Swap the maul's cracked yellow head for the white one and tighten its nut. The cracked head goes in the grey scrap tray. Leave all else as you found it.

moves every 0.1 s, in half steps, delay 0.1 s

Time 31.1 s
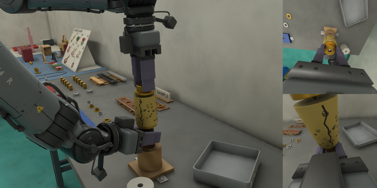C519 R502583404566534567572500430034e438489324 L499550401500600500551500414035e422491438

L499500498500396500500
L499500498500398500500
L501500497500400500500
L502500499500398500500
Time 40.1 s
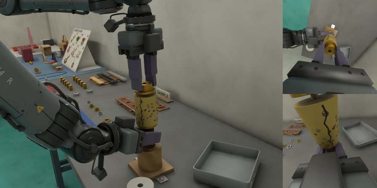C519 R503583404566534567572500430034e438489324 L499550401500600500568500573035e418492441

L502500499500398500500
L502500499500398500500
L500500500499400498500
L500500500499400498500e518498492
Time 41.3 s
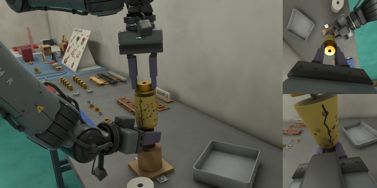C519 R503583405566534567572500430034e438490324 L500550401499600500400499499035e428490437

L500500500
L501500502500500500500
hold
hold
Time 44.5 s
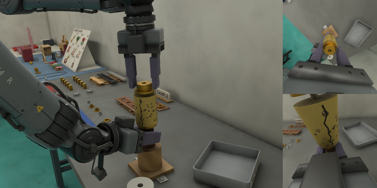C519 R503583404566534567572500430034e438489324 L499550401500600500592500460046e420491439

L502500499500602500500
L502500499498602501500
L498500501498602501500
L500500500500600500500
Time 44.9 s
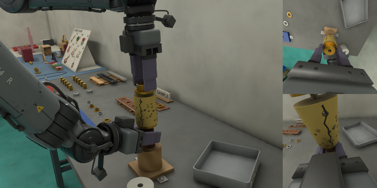C519 R503583404566534567572500430034e438489324 L500550401500600500537500407046e423491437

L501500502500600500500
L500498500500600500500e510498494
L500500500500578500500
L498502501500538500500
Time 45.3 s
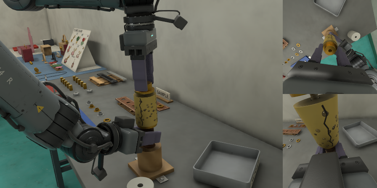C519 R503583404566534567572500430034e438489324 L500549401500600500461500408046e427490436

hold
hold
L500500500
L500500500501500502479
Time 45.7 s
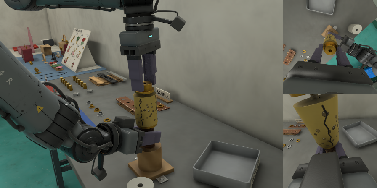C519 R502583404566534567572500430034e438489324 L499550402500600500446500416046e428490436

hold
hold
hold
hold
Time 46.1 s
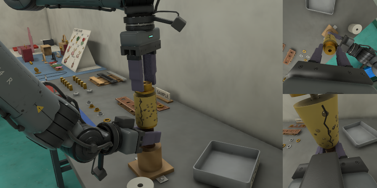C519 R502583404566534567572500430034e438489324 L499550401500600500446500416046e428489435

hold
hold
hold
L500500500500476500500
L500500500500434500500
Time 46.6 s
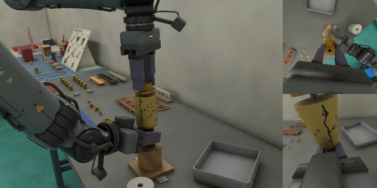C519 R503583404566534567572500430034e438489324 L499550401500600500446500416035e428489435

L500500500500408500500
L500500500500400500500
L500500500500398500500
L500500500502398499500
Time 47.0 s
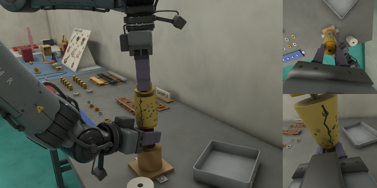C519 R503583404566534567572500430034e438489324 L499550401499600500505500400035e424490436

L500500500502398499500
L500500500500398500500
L501500502500398500500
L500500500502398499500
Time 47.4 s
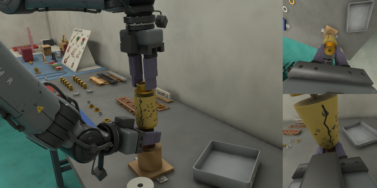C519 R503583404566534567572500430034e438489324 L499550401500600500574500433035e420491438

L500500500502398499500
L500500500500400500500
L501500502500400500500
L500500500500398500500
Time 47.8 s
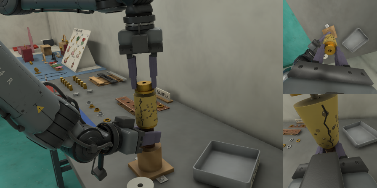C519 R503583404566534567572500430034e438489324 L499550401500600500600500504035e418492440

L500500500500398500500
L500500500500398500500
L500500500500398500500
L500500500500398500500
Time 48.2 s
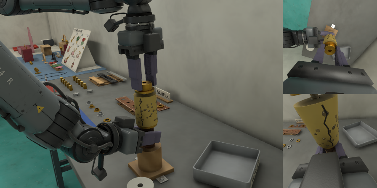C519 R503583404566534567572500430034e438489324 L499549401500600500569500573035e418492441

L500500500500398500500
L500500500500398500500
L500500500500398500500e519498496
L500500500500398500500
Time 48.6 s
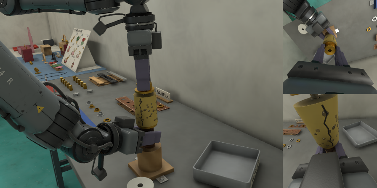C519 R503583404566534567572500430034e438489324 L499549401500600500497500600035e419491441

L500500500500400500500
L501500502500400500500
L500500500500398500500
L500498500500398500500
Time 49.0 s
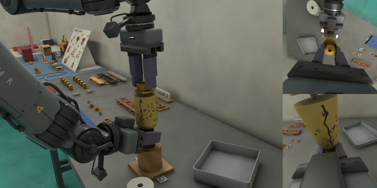C519 R503583404566534567572500430034e438490324 L499549402500600500428500570035e423491439

L500498500500398500500
L502500499500398500500e516494491
L502498499500422500500
L500492500500464500500
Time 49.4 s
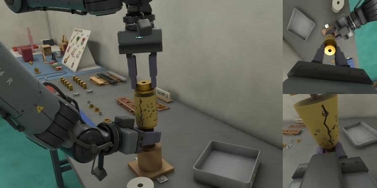C519 R503583404566534567572500430034e438490324 L499549401500600500400500498035e427490437

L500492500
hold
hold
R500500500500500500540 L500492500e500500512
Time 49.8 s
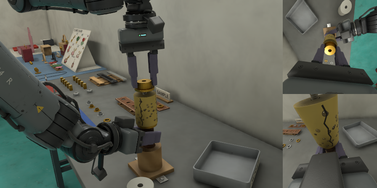C519 R502583404566534567572500430034e438490324 L499548402500600500402500482035e429490438

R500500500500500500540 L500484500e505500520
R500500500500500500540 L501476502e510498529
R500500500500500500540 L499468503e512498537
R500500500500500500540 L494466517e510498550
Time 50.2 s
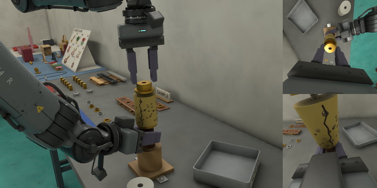C519 R502583404566534567572500430036e438489324 L500545401500600500402500483036e430490442

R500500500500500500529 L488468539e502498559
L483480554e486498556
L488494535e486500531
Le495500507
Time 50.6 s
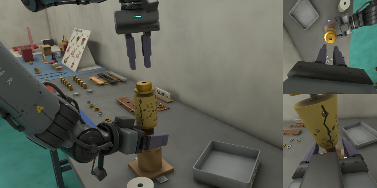C519 R503583404566534567572500430080e438489324 L497539409501600500402500483025e430489454

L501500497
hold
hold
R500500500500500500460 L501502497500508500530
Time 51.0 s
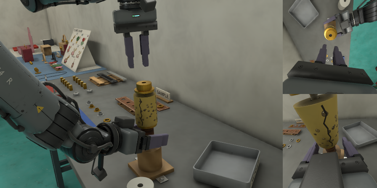C519 R503583404566534567572500430080e438489324 L497539410500600500402500483025e429489454

R500500500500500500460 L501502495500516500500
R500500500500500500460 L501504490500522500500
L503506489500528500500
R500500500500500500460 L504506486500532500500
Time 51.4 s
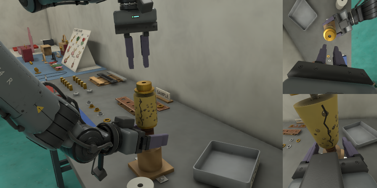C519 R502583404566534567572500430074e438489324 L497539409500600500400500493025e428490453

R500500500500500500462 L505504485500534500500
L504506486500534500500
L505506488500534500500
L505506488500532500500
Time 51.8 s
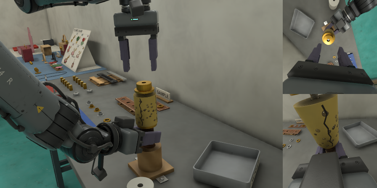C519 R502583404566534567572500430034e438489324 L498541406500600500402500519055e427490449

L504506486500532500500
L502506487500534500500
L504508486500534500500
L505516488500528500500
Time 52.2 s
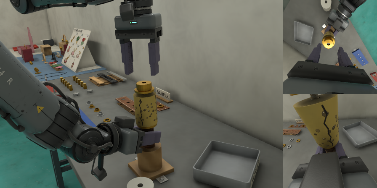C519 R502583404566534567572500430034e438489324 L499542403500600500410500543055e426490446

L504524491500524500500
L501530495499514498500
L499530498
L497520499500500500500
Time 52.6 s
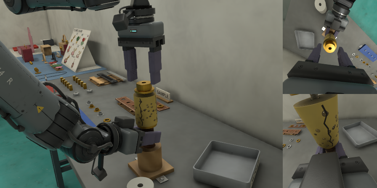C519 R502583404566534567572500430034e438489324 L499547401500600500419500558055e424491441

hold
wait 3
L500500500500500500470
hold
hold
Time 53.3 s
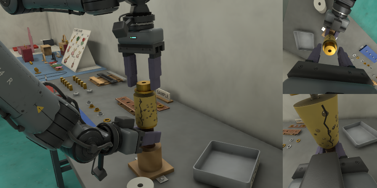C519 R502583404566534567572500430034e438489324 L499549401500600500419500558055e423491440

hold
hold
hold
hold
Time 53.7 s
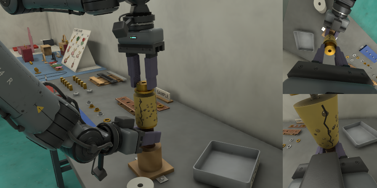C519 R502583404566534567572500430034e438489324 L499549401500600500419500558035e423491440

hold
L501500502500476500500
L501500502500434500500
L500500500500404500500
L500500500500394500500
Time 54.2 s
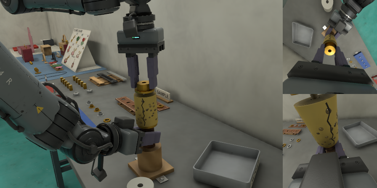C519 R502583404565534568572500431032e438489324 L499549401500600500405500530035e424491439

L500498500500414500500
L499494503501458502500
L499492503
hold
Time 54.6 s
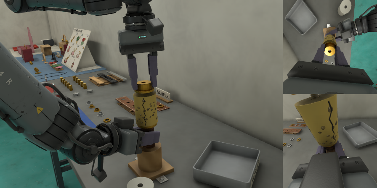C519 R502583404565534568573499431031e438490324 L499549401500600500401500483035e427490437

hold
L500494500500542500500
L497498499500590500500
L497500499500606500500
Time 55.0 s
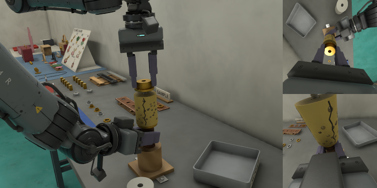C519 R502583404566534567572499430031e438489324 L499548401500600500400500504035e427490438

L500500500500608500500
L500500500500606500500
L498498501500604500500
L498498501500604500500
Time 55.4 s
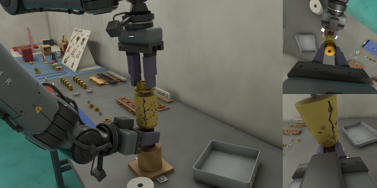C519 R502583404566534567572500430031e438489324 L499549401500600501434500575034e422491441

L498498501498598501500
L500498500498560501500
L500498500500520500500
hold
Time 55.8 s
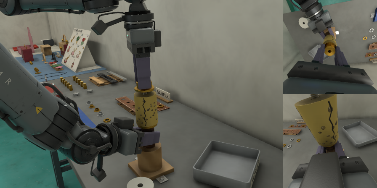C519 R502583404566534567572500430031e438489324 L499549401500600500485500599034e419491442

hold
L500498500500500500500
L502496499500510500500
L502490499498520501500
L502488499498526501500
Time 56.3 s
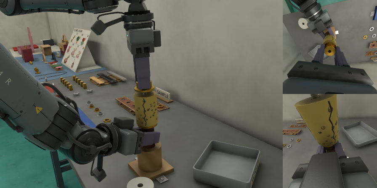C519 R502583404566534567572500430031e438489324 L499548401500600501489499599034e419491442

L500488500500526500500
L500488500500526500500
L501490502500524500500
L501494502500514500500
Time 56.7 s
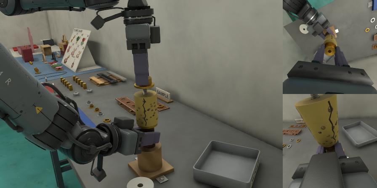C519 R502583404566534567571500430031e438489324 L499546401500600500509500600034e419492442

L501496502
hold
hold
R501500502
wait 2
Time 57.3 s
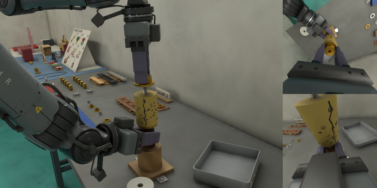C519 R502583404566534567571500430031e438489324 L499545401500600500515500599034e419492442

hold
R501500502500500500540 L499478505500498500500
R501500502500500500540 L496460516500494500500
R501500502500500500540 L487468542500482500500
R501500502500500500540 L479486568500470500500
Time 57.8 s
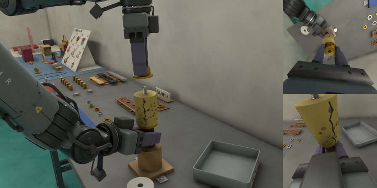C519 R502583404566534567571500430044e438489324 L498540404500600500511500599034e419492444

R498500501500500500529 L474496579500466500500
R499498498498500501500 L474500579500464500500
R498494497494500506500 L476500578500464500500
R495486496488498511500 L475500581503464501500
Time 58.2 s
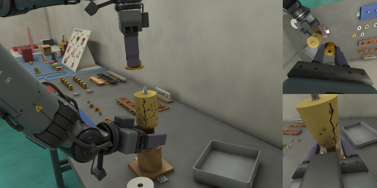C519 R502582404565535567572500430073e438489324 L493539421500600499484501599034e410492451

R491476492482498517500 L475500581503464501500
R488470486475498521500 L476500578500464500500
R485468486475498524500 L475498577500466500500
R488470486475498524500 L478498570500468500500
